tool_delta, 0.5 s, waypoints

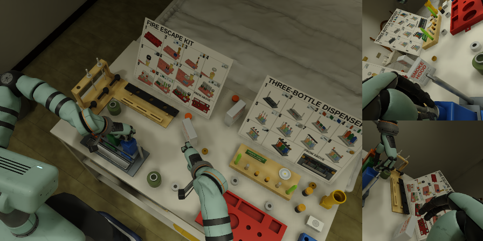R 26 929 325, -6 98 20, -29 -21 93, 60, tips 12 3 104, 20 75 106, 5 75 105. L -204 1025 451, 0 100 9, -98 2 -22, 6, tips 13 -28 104, 21 -45 105, 5 -47 105. Base. Camera 1192, 0 89 45, 100 0 0

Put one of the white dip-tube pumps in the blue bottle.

R500500500500500500501t500500500i500500500m500501500 L485502453500501500522t500513500i500484500m500486500 B500500500
